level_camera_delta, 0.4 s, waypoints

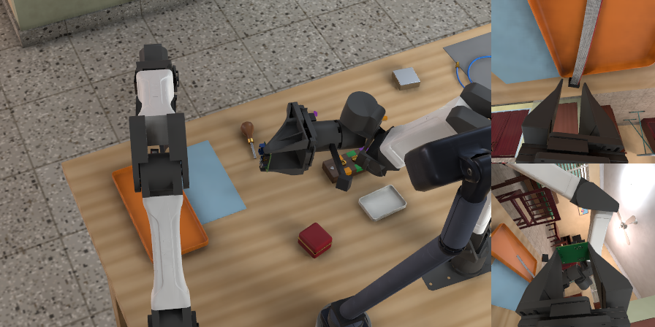R 72 1139 916, -97 -11 -23, 10 -99 7, 44. L -154 1345 1104, -8 96 27, -100 -7 -6, 32. Camera 1371, 2 78 62, 100 -3 0

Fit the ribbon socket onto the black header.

R500500500500500500490 L499492504501500500501
